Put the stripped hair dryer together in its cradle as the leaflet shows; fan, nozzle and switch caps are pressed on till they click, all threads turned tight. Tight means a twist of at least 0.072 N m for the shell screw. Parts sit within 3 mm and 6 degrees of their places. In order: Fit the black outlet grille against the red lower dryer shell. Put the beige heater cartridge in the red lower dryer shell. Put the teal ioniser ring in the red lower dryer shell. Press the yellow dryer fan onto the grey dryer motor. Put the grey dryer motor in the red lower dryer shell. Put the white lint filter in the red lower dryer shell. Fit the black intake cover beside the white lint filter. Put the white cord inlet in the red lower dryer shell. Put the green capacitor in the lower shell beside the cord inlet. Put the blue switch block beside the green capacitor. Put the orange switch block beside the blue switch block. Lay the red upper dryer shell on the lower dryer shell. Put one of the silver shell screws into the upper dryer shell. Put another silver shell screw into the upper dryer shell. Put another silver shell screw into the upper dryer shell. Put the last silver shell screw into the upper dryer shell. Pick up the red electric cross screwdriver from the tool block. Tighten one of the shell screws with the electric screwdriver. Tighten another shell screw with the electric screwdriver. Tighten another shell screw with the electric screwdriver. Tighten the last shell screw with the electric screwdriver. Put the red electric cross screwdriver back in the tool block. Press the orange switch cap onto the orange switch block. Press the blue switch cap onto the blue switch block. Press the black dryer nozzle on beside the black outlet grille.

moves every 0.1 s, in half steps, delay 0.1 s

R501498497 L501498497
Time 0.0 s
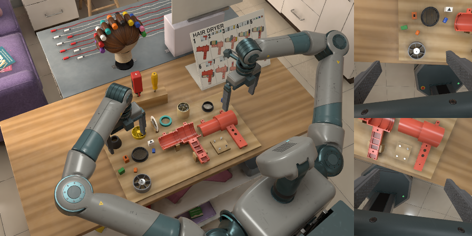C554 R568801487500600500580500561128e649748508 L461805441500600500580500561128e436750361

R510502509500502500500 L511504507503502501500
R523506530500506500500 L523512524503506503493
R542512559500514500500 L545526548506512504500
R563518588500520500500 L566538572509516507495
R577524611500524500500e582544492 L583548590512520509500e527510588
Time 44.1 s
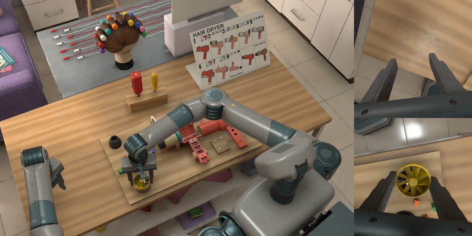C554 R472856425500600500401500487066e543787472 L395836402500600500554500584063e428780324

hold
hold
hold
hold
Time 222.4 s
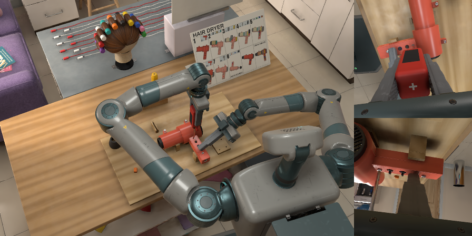C554 R532856465427558464544500410000e665819500 L526824481499600500465500594042e453766441

hold
L502504499499496498500
L501502497
L501500497501494497500
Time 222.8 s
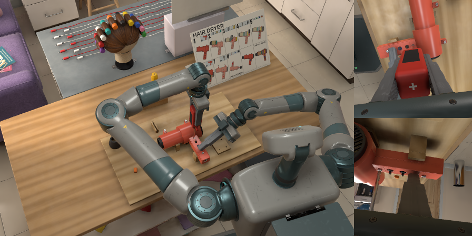C554 R532856465426558464544500410000e665819500 L526824481499600500464500593042e453766441

L501498497
L501494497501494497500
L502488499
L502476499
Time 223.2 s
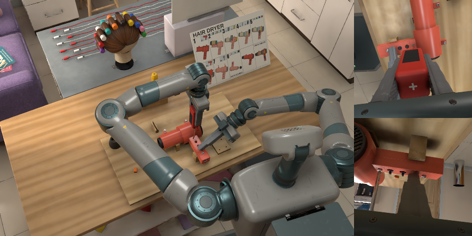C554 R532856465427558464544500410000e665819500 L526824481500600500461500592042e452766441

L503462501
L498448511500500500500
L490442527500502500500
L477450561500504500500
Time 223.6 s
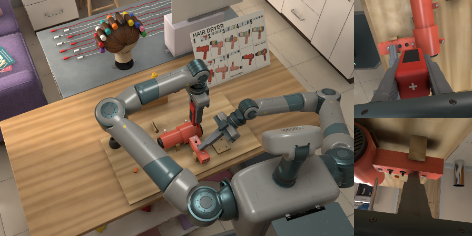C554 R532856465427558464544500410000e665819500 L526818482501600500461500592042e453763440

L467466592500508500500
L459484612500508500500
L457498613501508502500
L467516588
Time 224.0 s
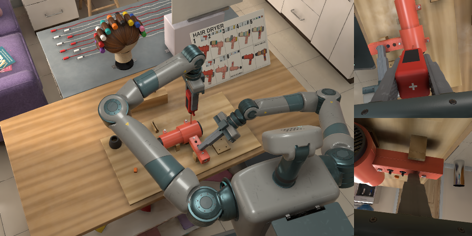C554 R532856465427558464544500410000e665819500 L521814497501600499465501594042e457763444

L479528554503504501500
L490526525
hold
hold
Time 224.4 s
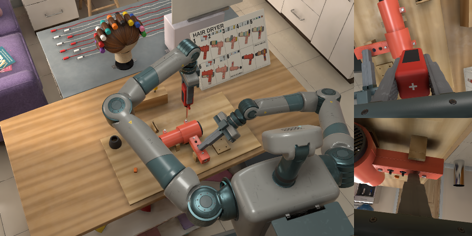C554 R532856465427558464544500410000e665819500 L518818504501600500466501594042e458765446

hold
hold
L501500497
L501512497
L501524497
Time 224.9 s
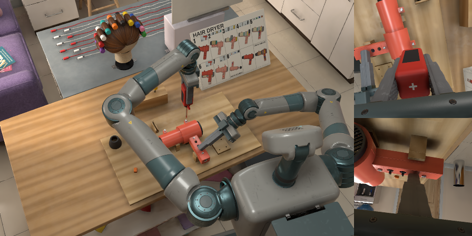C554 R532856465426558464544500410000e665819500 L518818504501600500466500594042e458766446

L502530499
L502526499
L501520497
L501518497501500502500
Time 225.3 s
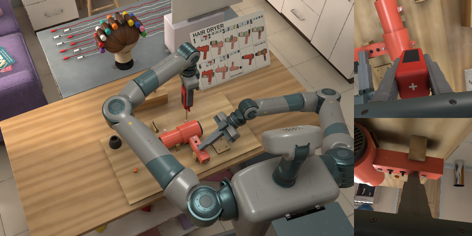C554 R532856465426558464544500410000e665819500 L518823504500600500466500594042e458768446

L501518497
hold
L500514500
hold
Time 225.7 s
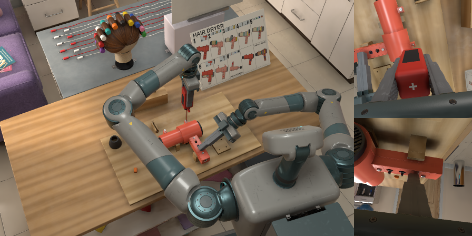C554 R532856465427558465544500410000e665819500 L518823504499600500466499594042e458768446

hold
hold
L501512497
hold
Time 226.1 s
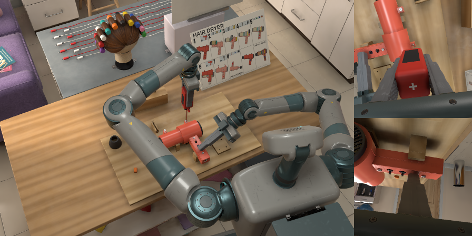C554 R532856465426558464544500410000e665819500 L518823504499600500466500594042e458768446

L499510498
hold
L500510500
hold
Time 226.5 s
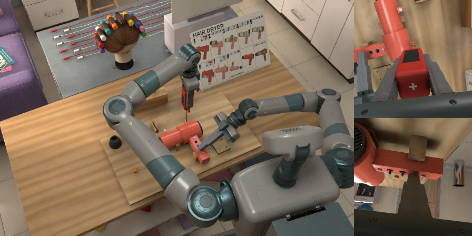C554 R532856465426558464544500410000e665819500 L518823504500600500466500594042e458768446

L502512499
hold
hold
L499512498
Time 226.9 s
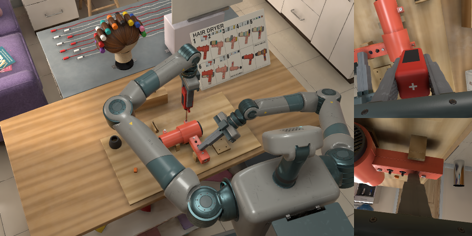C554 R532856465426558464544500410000e665819500 L518823504499600500466500594042e458768446

hold
hold
hold
hold
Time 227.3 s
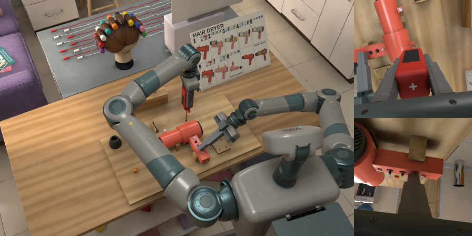C554 R532856465426558464544500410000e665819500 L518823504499600500466500594042e458768446

L499512498
hold
hold
L500512500
